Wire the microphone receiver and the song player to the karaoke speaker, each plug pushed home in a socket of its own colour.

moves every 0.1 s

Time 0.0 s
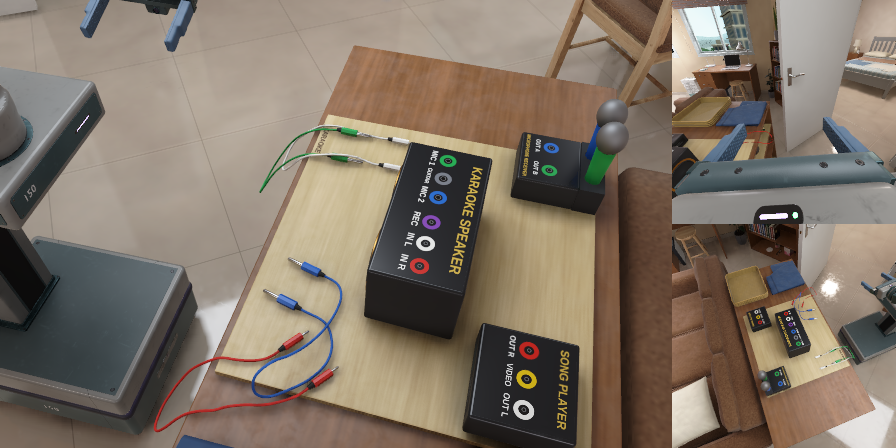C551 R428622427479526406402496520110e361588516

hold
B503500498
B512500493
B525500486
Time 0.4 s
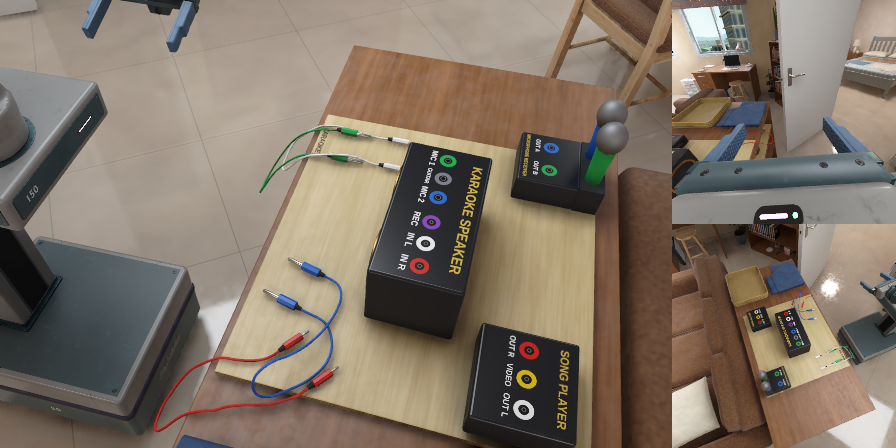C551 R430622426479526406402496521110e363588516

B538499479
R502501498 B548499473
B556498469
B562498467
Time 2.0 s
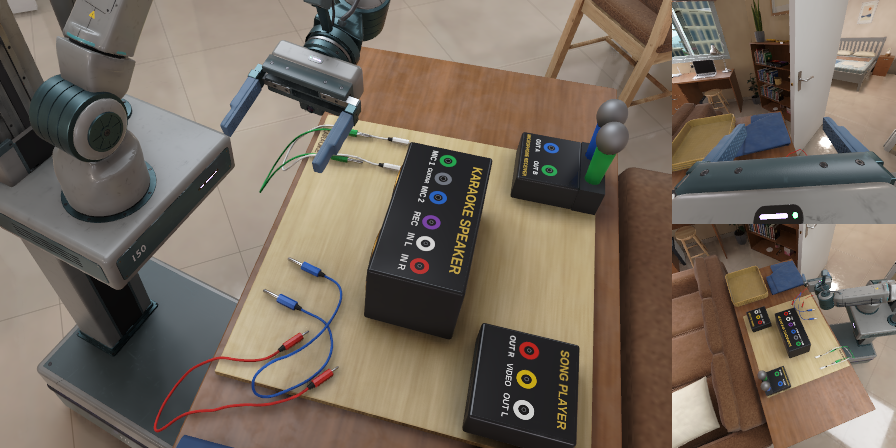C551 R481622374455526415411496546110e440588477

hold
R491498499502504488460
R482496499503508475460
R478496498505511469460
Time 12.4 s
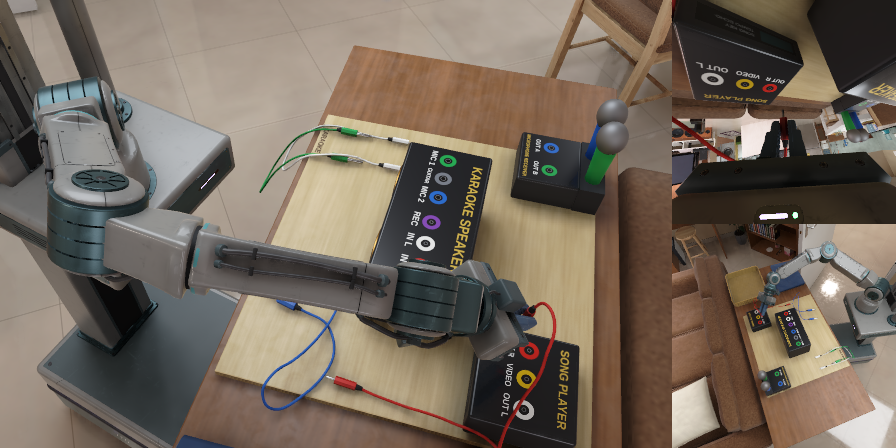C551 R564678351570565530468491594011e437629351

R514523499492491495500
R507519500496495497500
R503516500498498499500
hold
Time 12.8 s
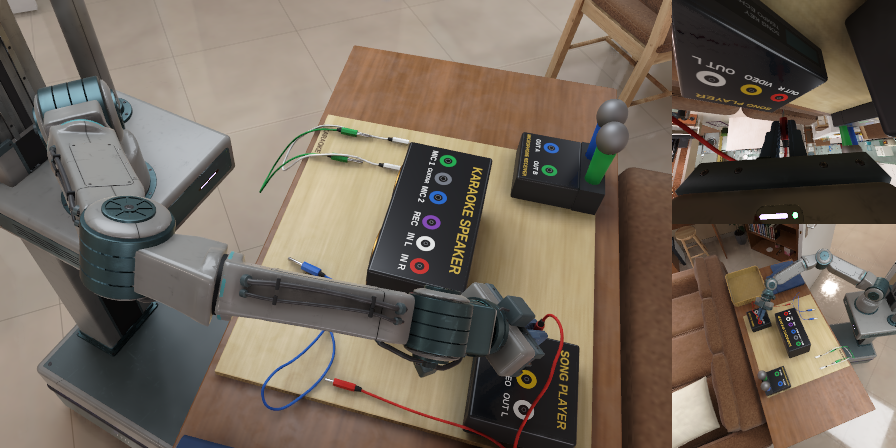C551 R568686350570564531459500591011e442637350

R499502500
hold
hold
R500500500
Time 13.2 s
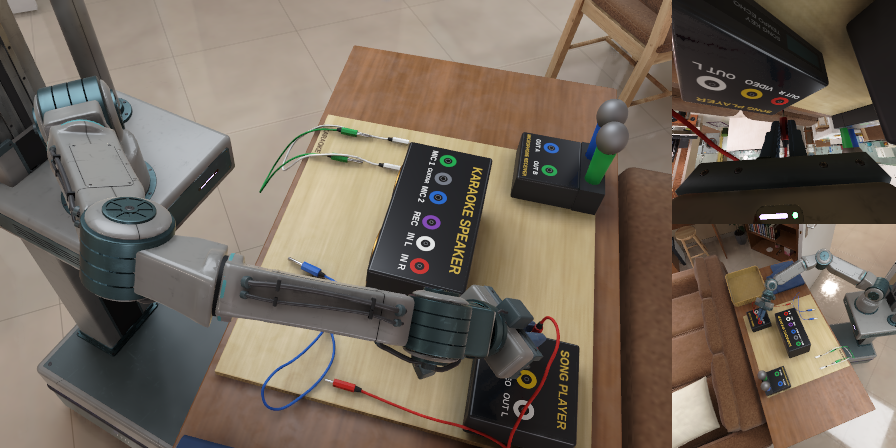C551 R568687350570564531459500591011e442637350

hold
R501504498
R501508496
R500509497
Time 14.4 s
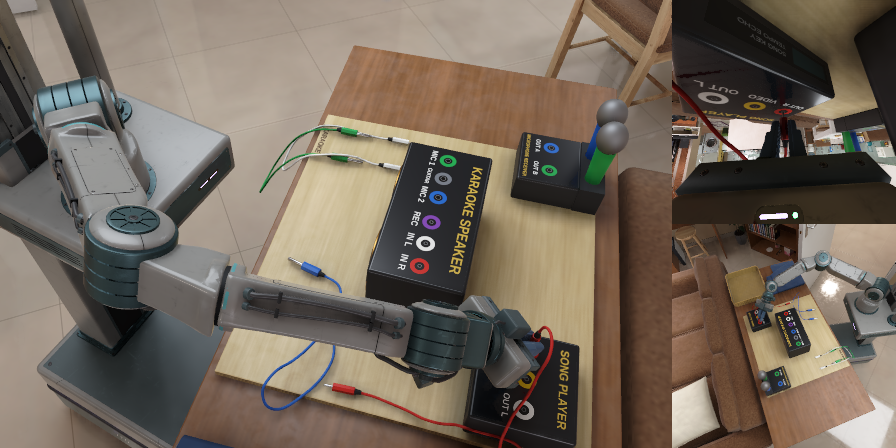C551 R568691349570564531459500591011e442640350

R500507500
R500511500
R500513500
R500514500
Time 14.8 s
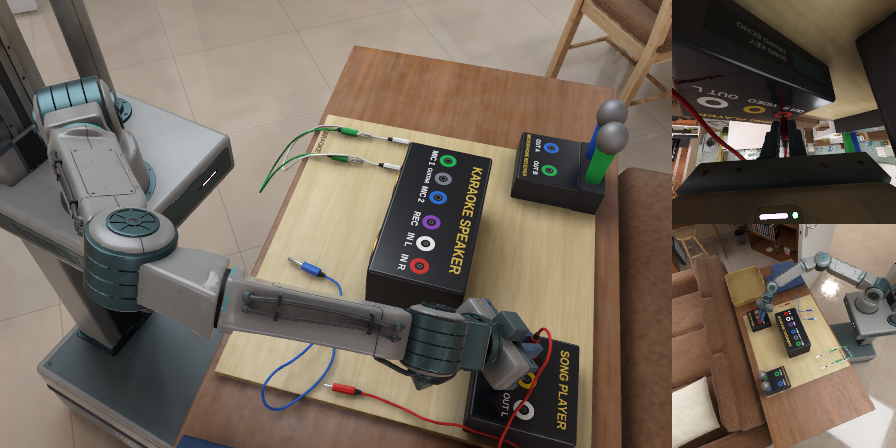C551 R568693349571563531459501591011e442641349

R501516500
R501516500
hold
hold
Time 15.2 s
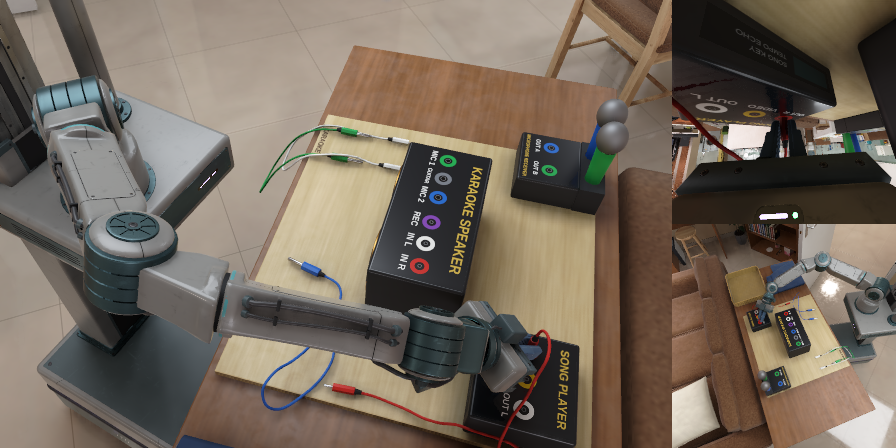C551 R568694349571563531459501591011e442642349

R501508500
R501503500
R501501500
R501498500
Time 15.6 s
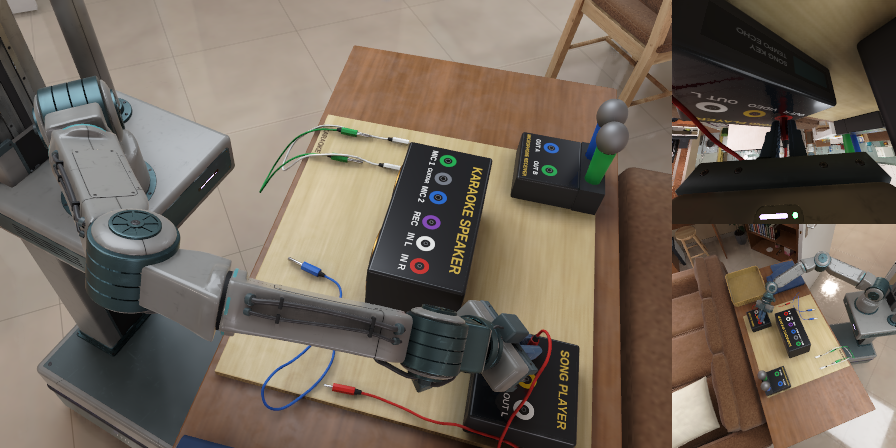C551 R568694349570564531459500591011e442642349

hold
hold
R500499500500500499523
hold
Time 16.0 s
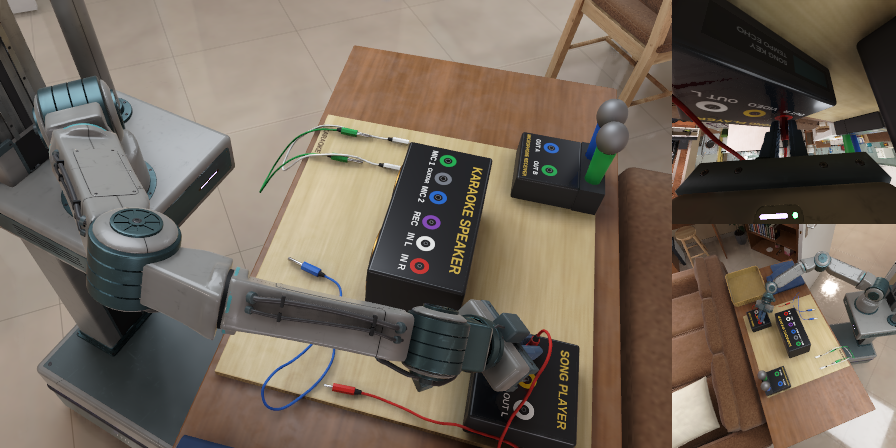C551 R568694349570564531459500591028e442641350

hold
hold
hold
hold
R494490498
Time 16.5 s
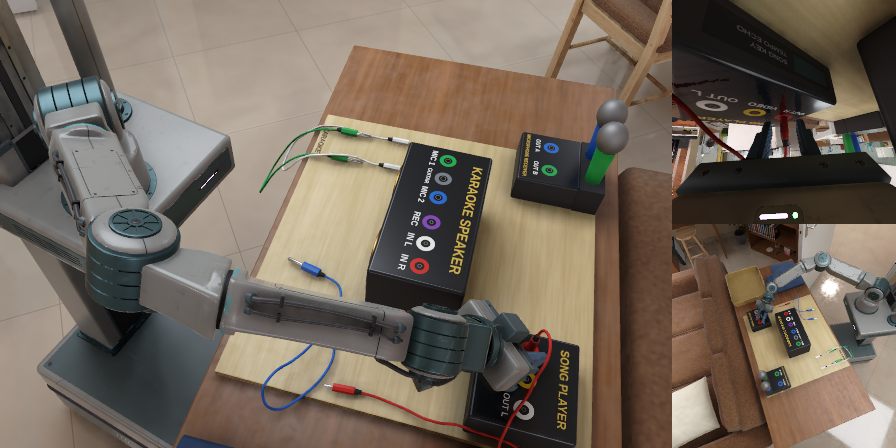C551 R568693349570564531459500591034e442641350

R488477495
R482460495497498500500
R481451500493494500500
R481447510488489499500e484467504
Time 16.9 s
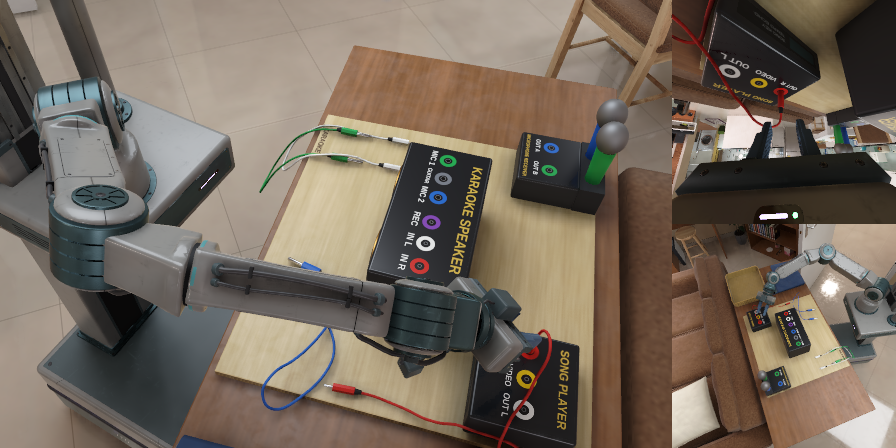C551 R561676348569566531454507588034e436631350

R481451521484485499500
R481461531481481499500
R481471540479480499500
R482481545479479499500
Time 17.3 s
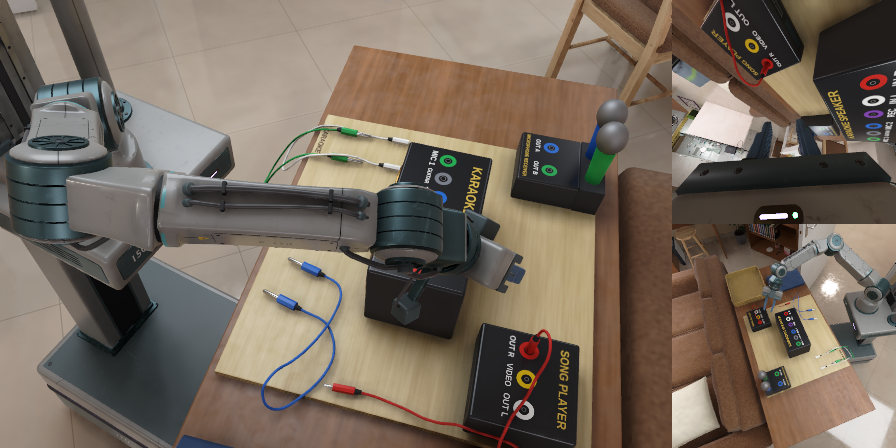C551 R553661362562573528433530568034e430616354

R481487548479479499500
R481492548478480499500
R481495548478480498500
R481497550479479499500e493474518
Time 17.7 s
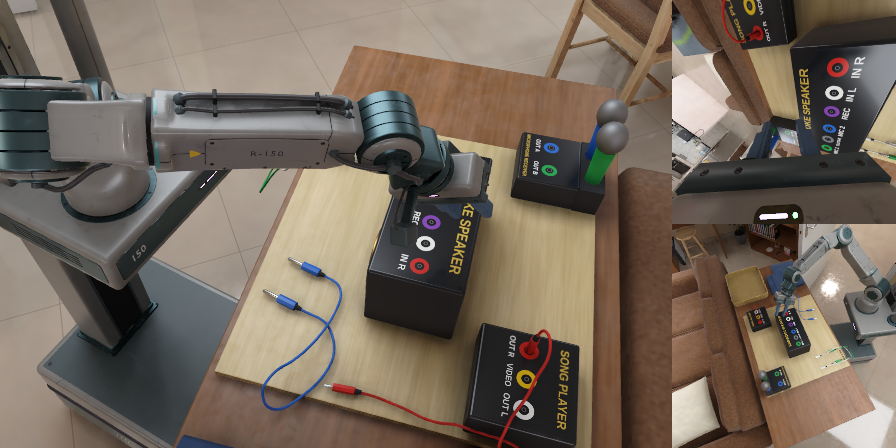C551 R545657383556580521419548532034e425603361

R481499549479479499500e495476520
R481502549478480499500e497475524
R481505549478480499500e499474527
R482507548479479499500
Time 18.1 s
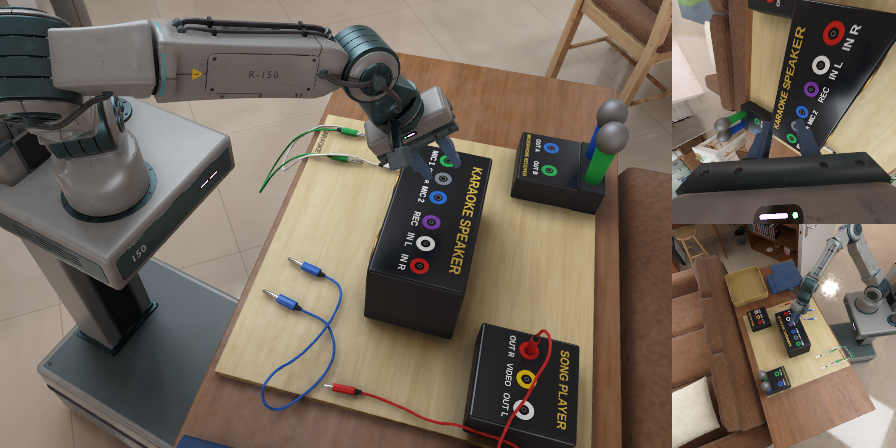C551 R537658404552585511416553490034e424592371

R482510547479479499500
R482514546479480498500
R483517546478480498500
R484521545478480499500
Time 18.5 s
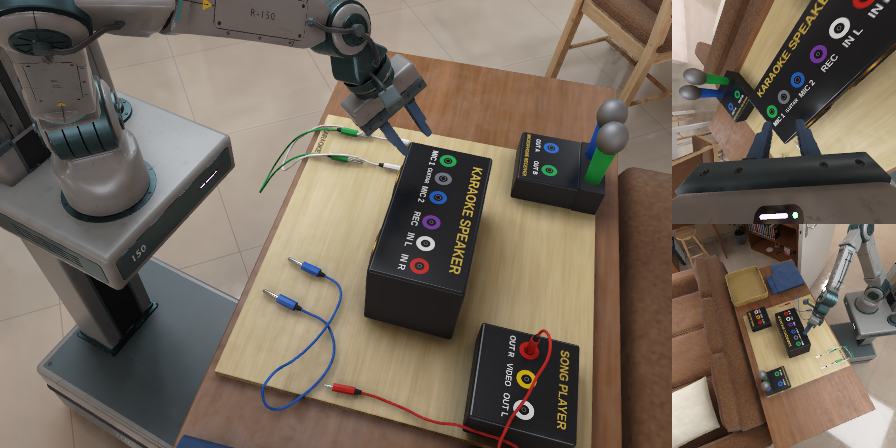C551 R530665424553585499426545449034e426582386

R485524543479480499500
R485528540479480499500e519492533
R486532537479480499500e525499528
R489537535479480499500e534506524
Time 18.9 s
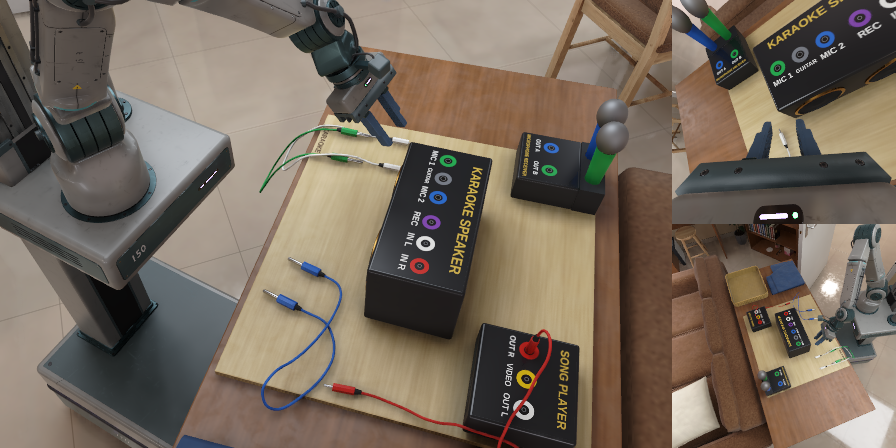C551 R524678441556582488447525419034e434578401

R492539532479480498500e541514520
R495542528482483498500e547522515
R498542523485486499500e548528512
R502538516490490499500
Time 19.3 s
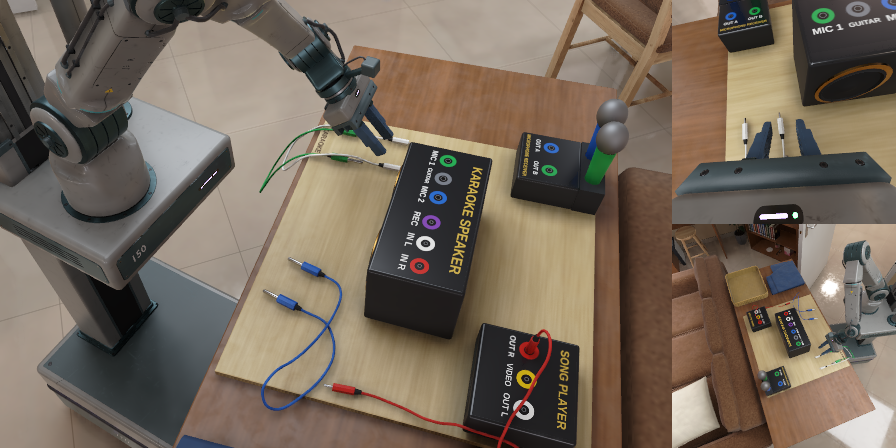C551 R522695452560578482468503405034e453586408

R504531509494494499500
R505523503
R505516501499499500500
R503509500
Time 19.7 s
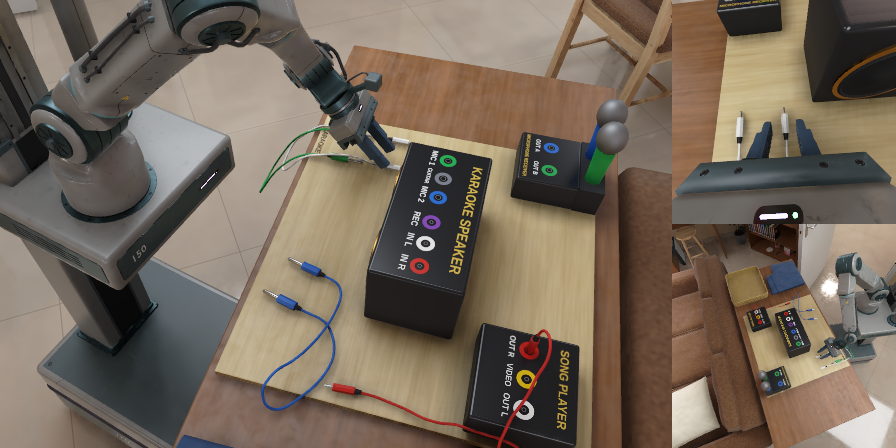C551 R524705453562576481471500404034e463595409

R501503499
hold
hold
R505505499
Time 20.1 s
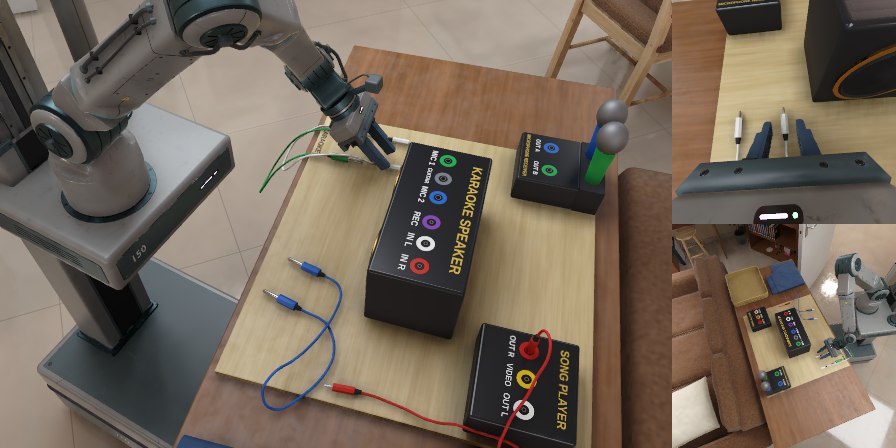C551 R525705453562576481472500404034e464595409

R508510497501499501500
R507511498
R502507499
R500504500
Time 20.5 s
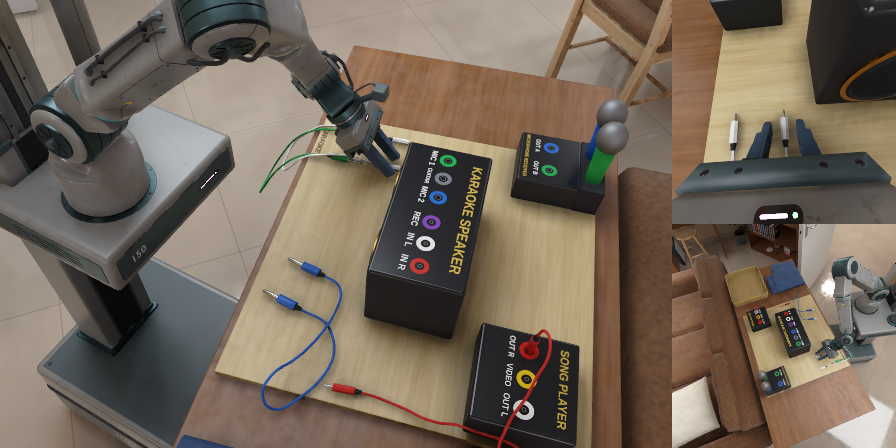C551 R527709452561577483472500404034e467599408

hold
hold
hold
hold
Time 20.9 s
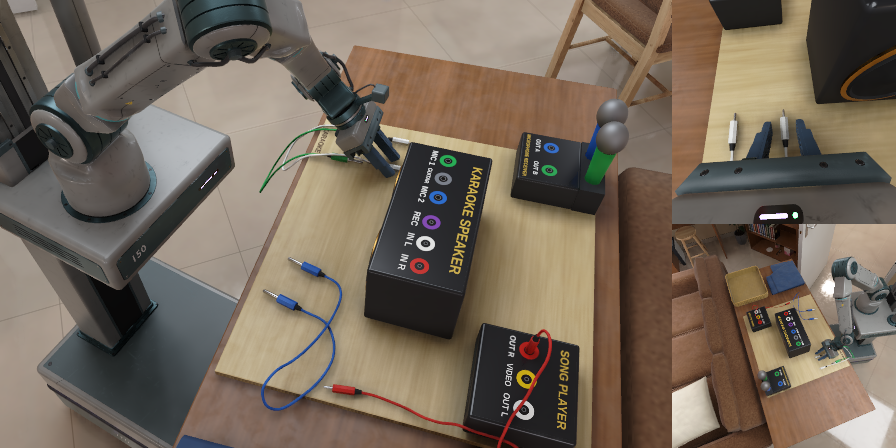C551 R527709452561577483472500404034e467599408

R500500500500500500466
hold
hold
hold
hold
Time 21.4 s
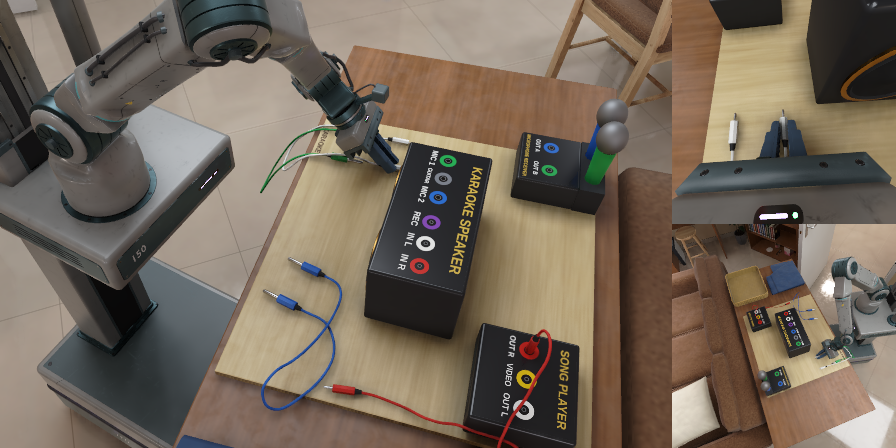C551 R527709452561577483472500404011e467599408

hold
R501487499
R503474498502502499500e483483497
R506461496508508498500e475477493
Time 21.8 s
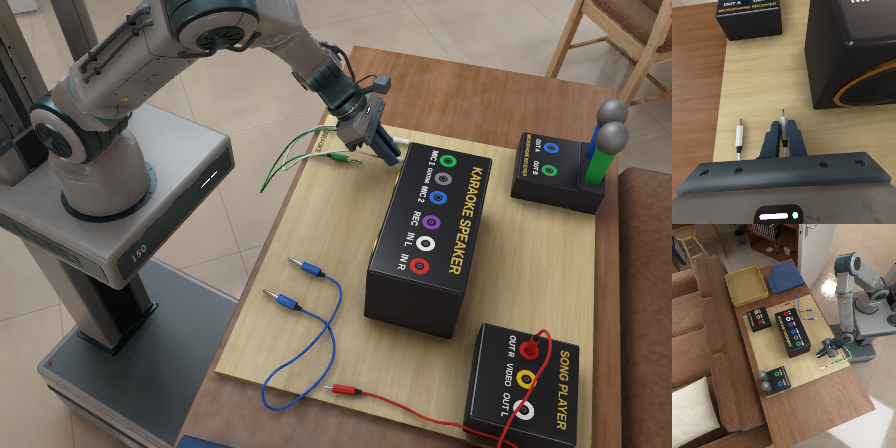C551 R528702452561577483470503405011e463595408

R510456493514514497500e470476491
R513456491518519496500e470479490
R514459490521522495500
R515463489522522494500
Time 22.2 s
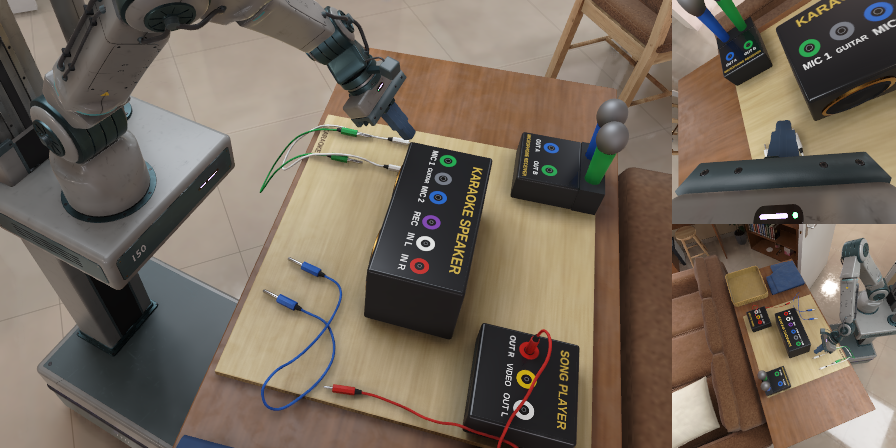C551 R533684448562577487446530421000e451586404

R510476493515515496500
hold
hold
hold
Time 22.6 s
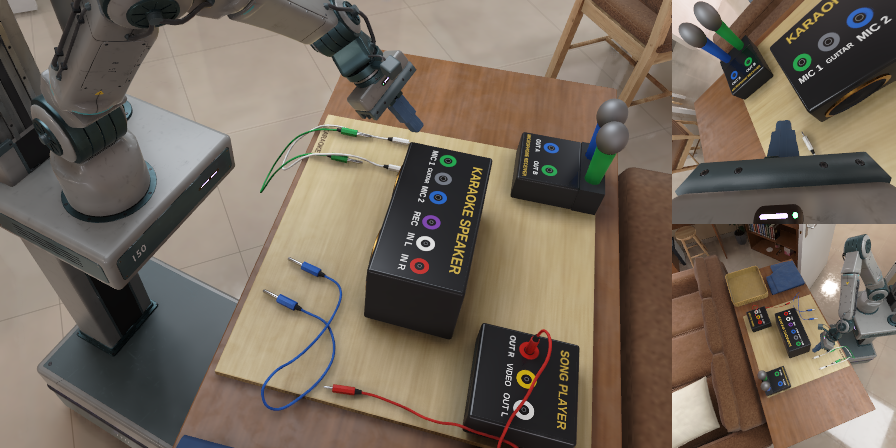C551 R535680447563577488440538430000e447584402

R499501500500500500534
R496509503498498500500
R491518506495495501500
R481523511489489503500
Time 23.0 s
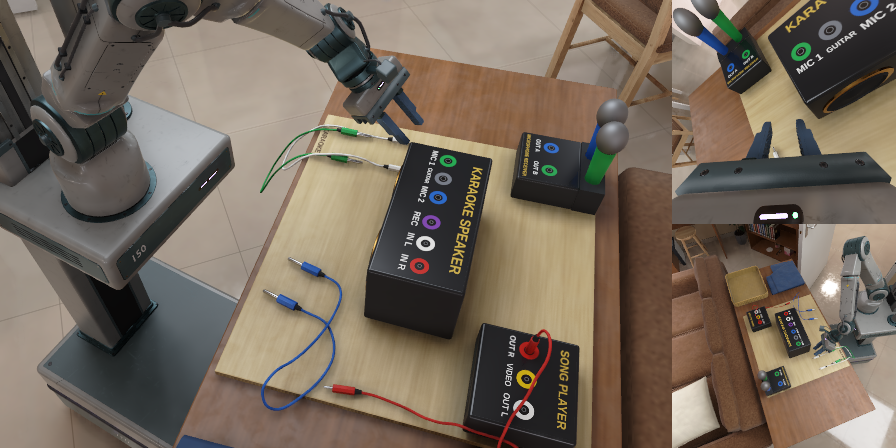C551 R532685449563577487443534425034e449585403

R474525513483484504500
R476527513480482505500
R485529509481483505500
R496528503485486504500e524517506
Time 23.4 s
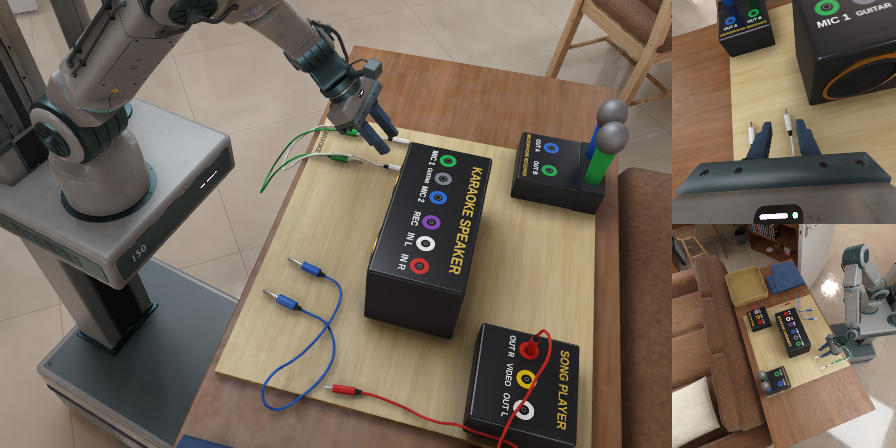C551 R524696454561577482463507407034e456588410

R504525499489490502500
R508520497494494501500
R507514498
R503507499
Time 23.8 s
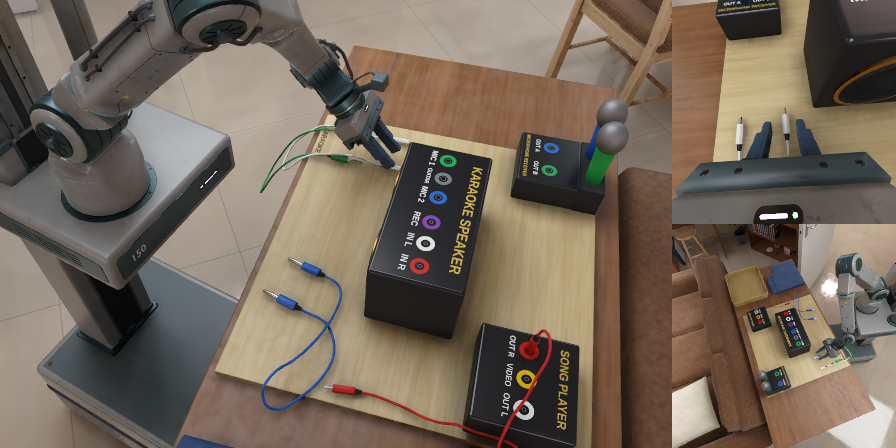C551 R527704453561577481470500405034e464595410

hold
R500500500
hold
R501501499
R505506497
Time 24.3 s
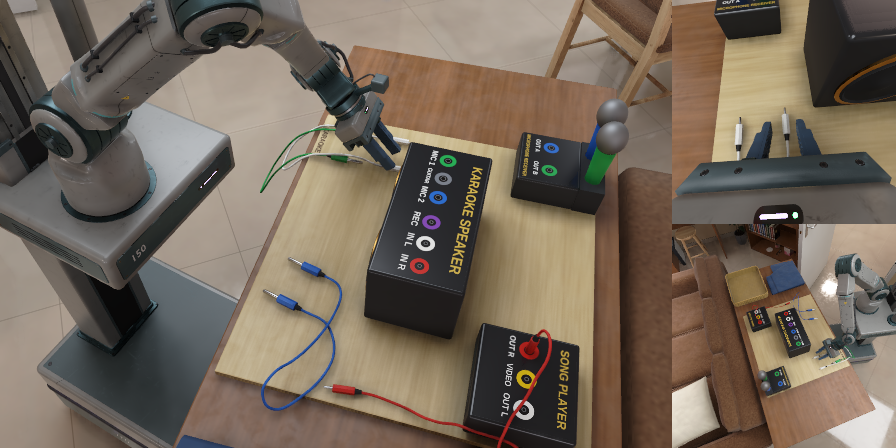C551 R527704453561577481470500405034e464595410

R508512496500499500500
R507512496
R503508499
hold
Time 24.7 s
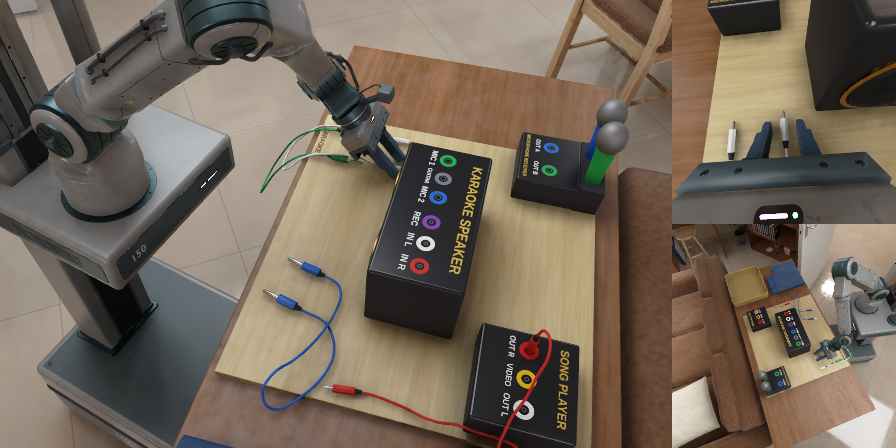C551 R529709451562577481471500404034e467599409

R499502500
hold
hold
R500500500500500501466
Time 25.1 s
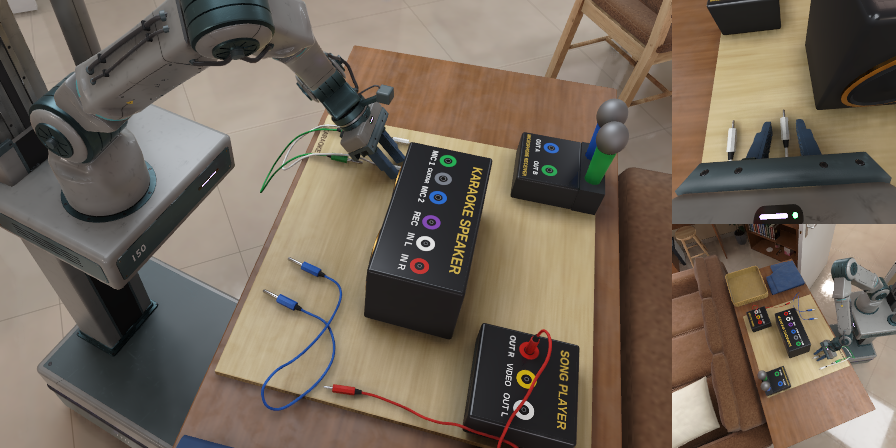C551 R529709451562576481471500404034e468599409

hold
R500500499500500500500
hold
hold
